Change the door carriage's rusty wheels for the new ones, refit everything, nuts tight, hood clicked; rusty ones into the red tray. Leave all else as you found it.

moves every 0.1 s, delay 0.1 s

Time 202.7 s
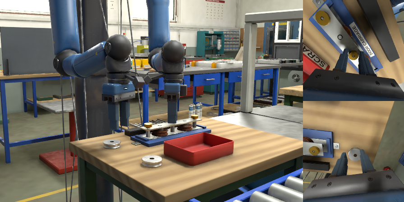C510 R474561489500600500442500418036e422517549 L515565523500600500525500597031e506516602

L500499500500557500500
L500500500500558500500
L500500500500558500500
L500500500500557500500
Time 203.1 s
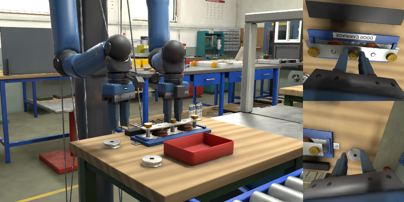C510 R474561489500600500442500418036e422517549 L516565523500600500591500542031e506516602

L500500500500557500500
L500499500500557499500
L500499500500557499500
L499500500500558500500
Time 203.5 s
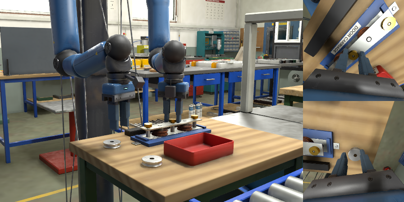C510 R474561489500600500442500418036e422517549 L516565523500600500590500457031e506516602

L499500500500558500500
L500500500500557500500
L500500501500557500500
L500500501500557500500
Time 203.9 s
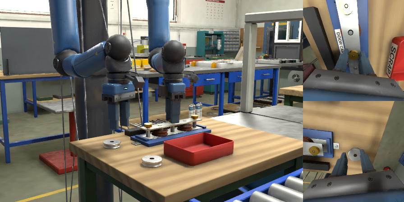C510 R474561489500600500442500418036e422517549 L515565523500600500524500403031e506516602

L500500500500557500500
L500499500500558500500
L500499500500558500500
L500500500500554500482
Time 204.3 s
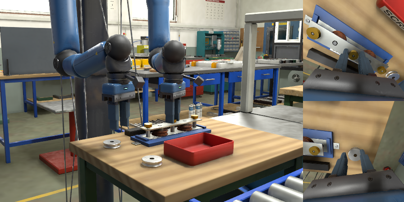C510 R474561489500600500442500418036e422517549 L515565523500600500440500420031e506516602

L500500500500536500500
L500500500500516500500
L500500500500505500500
L500500500500497500500
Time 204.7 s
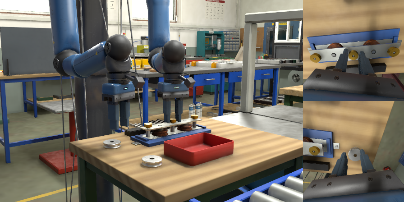C510 R474561489500600500442500418036e422517549 L515565523500600500407500464031e506516601

L500499500499475500500
L500499500499453500500
L500499500500443500500
L500499500500442500500
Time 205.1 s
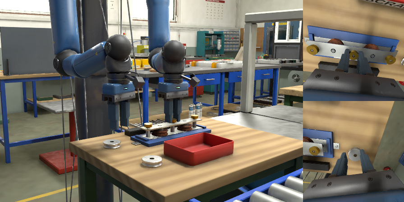C510 R474561489500600500442500418036e422517549 L516565523500600500426500433025e506516602

L500499500500442500500
L500499500500442500500
L500499500500442500500
L500499500500442500500
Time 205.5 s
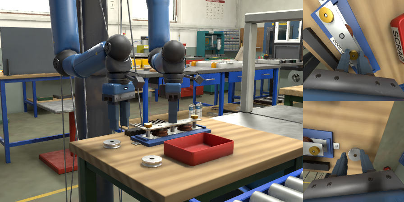C510 R474561489500600500442500418036e422517549 L516565523500600500506500400025e506516602

L500499500500441500500
L500499500500441500500
L500499500500442500500
L500499500500442500500
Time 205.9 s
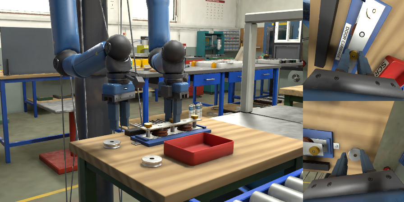C510 R474561489500600500442500418036e422517549 L516565523500600500582500442025e506516602

L500499500500442500500
L500499500500442500500
L500499500500441500500
L500499500500442500500
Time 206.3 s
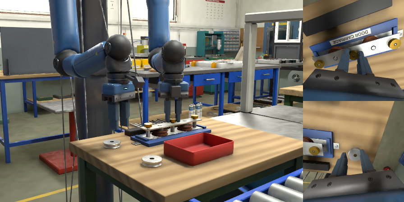C510 R474561489500600500442500418036e422517549 L515565523500600500596500527025e506516602

L500499500500442500500
L500499500500441500500
L500499500500441500500
L500499500500442500500
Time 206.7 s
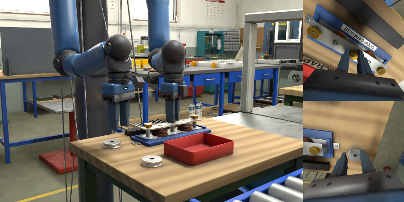C510 R474561489500600500442500418036e422517549 L515565523500600500538500592025e506516602

L500499500500442500500
L500499500500442500500
L500499500500442500500
L500499500500441500500
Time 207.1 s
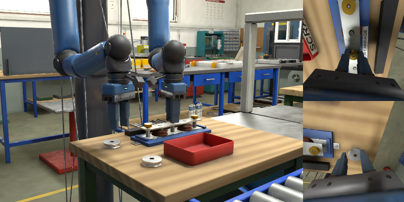C510 R474561489500600500442500418036e422517549 L515565523500600500452500588025e506516602

L500499500500441500500
L500499500500446500510
L500499500500467500507
L500499500500489500500
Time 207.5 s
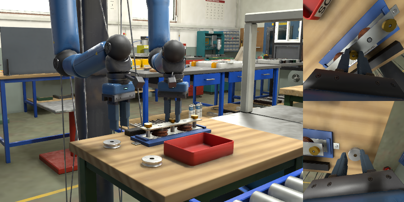C510 R474561489500600500442500418036e422517549 L515565523500600500402500520025e506516602

hold
hold
hold
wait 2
L500500501500524500500
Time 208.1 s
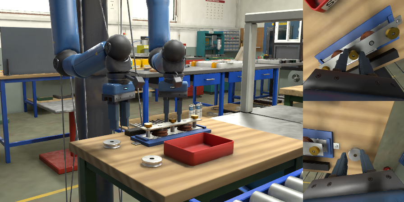C510 R474561489500600500442500418036e422517549 L516565523500600500400500510032e506516602

L500500501500549500500
L500500500500557500500
L500500500500557500500
L500500500500557500500
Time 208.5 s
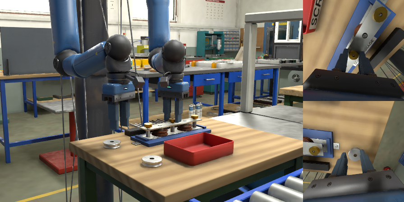C510 R474561489500600500442500418036e422517549 L516565523500600500423500564032e506516602

L500500500500558500500
L500500500500558500500
L500500500500558500500
L500500500500557500500
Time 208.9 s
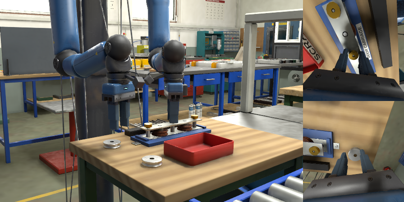C510 R474561489500600500442500418036e422517549 L516565523500600500501500600032e506516602

L500499500500557500500
L500499501500558500500
L499500501500558500500
L499500500500558500500
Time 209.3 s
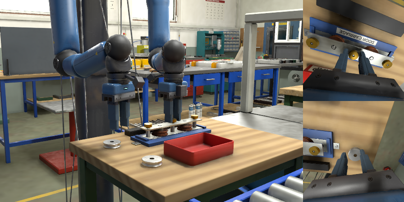C510 R474561489500600500442500418036e422517549 L516565523500600500578500563032e506516602

L500500500500557500500
L500500500500557500500
L500500500500558500500
L500500500500558500500
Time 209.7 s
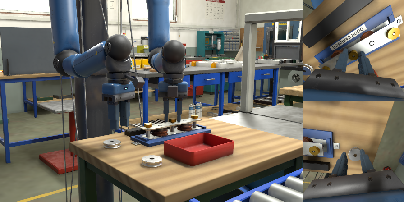C510 R474561489500600500442500418036e422517549 L515565523500600500598500479032e506516602

L500500500500557500500
L500500500500557500500
L500499500500558500500
L500499500499558500500
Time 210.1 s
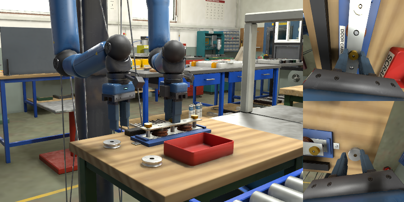C510 R474561489500600500442500418036e422517549 L515565523500600500546500411032e506516602

L500500500499557500500
L500500501500558500500
L500500500500558500500
L500500500500558500500
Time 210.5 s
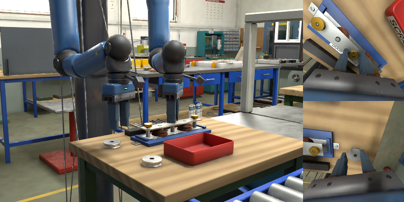C510 R474561489500600500442500418036e422517549 L515565523500600500460500408032e506516602

L500500500500554500481
L500500500500536500500
L500500500500516500500
L500500500500505500500
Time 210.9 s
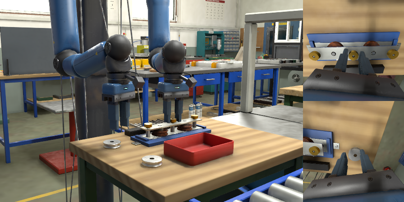C510 R474561489500600500442500418036e422517549 L516565523500600500408500460032e506516601

L500499500500497500500
L500499501500475500500
L500499500500453500500
L500499500500444500500
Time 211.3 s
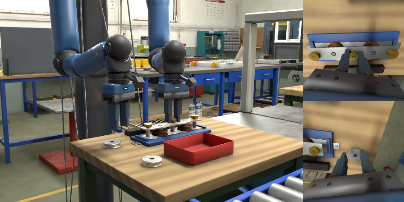C510 R474562489500600500442500418036e422517549 L516565523500600500414500449024e506516601

L500499500500442500500
L500499500500442499500
L500499500500441499500
L499499500500442500500
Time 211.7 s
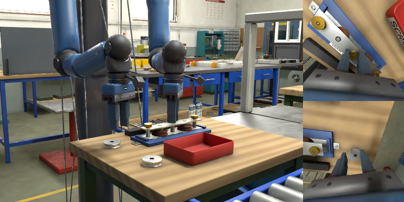C510 R474561489500600500442500418036e422517549 L516565523500600500484500401024e506516602

L499499500500442500500
L500499500500442500500
L500499500500442500500
L500499500500442500500
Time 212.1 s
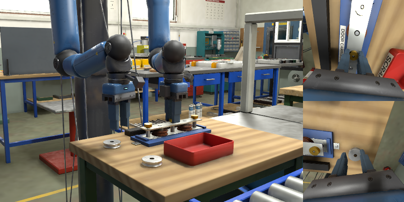C510 R474561489500600500442500418036e422517549 L516565523500600500567500426024e506516602

L500499500500441500500
L500499500500441500500
L500499500500442500500
L500499500500442500500
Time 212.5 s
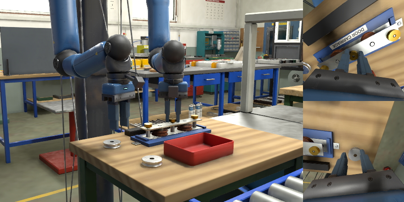C510 R474561489500600500442500418036e422517549 L515565523500600500600500506024e506516602

L500499500500442500500
L500499500500441500500
L500499500500442500500
L500499500500442500500
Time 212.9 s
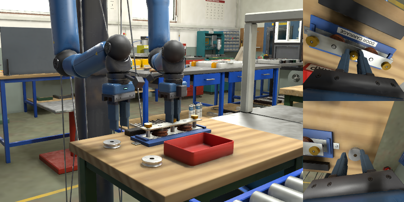C510 R474561489500600500442500418036e422517549 L515565523500600500557500582024e506516602

L500499500500441500500
L500499500500441500500
L500499500500442500500
L500499500500442500500
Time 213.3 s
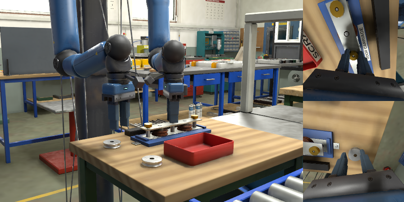C510 R474561489500600500442500418036e422517549 L515565523500600500472500596024e506516602

L500499500500442500500
L500499501500441500500
L500499501500446500510
L500499501500467500507
